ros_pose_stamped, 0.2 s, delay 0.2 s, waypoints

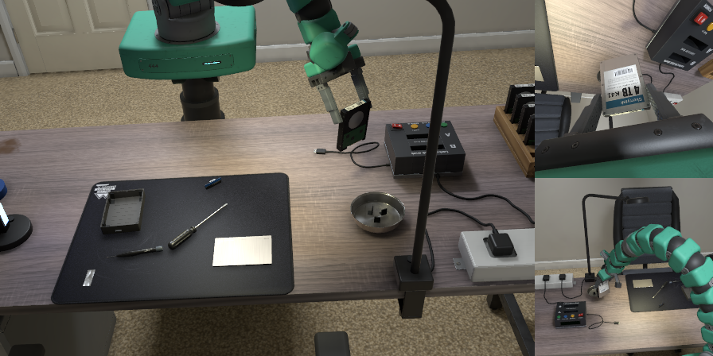R 583 399 181, 44 32 -84, -58 81 1, 69. Camera 1578 265 804, -78 -4 -62, 0 100 -6
pose: {position: {x: 0.5831, y: 0.3994, z: 0.1812}, orientation: {x: -0.292, y: 0.912, z: 0.091, w: 0.272}}
gripper: {position: 0.0690}

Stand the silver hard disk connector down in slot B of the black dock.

pose: {position: {x: 0.5720, y: 0.4587, z: 0.1824}, orientation: {x: -0.175, y: 0.946, z: 0.044, w: 0.268}}
gripper: {position: 0.0590}
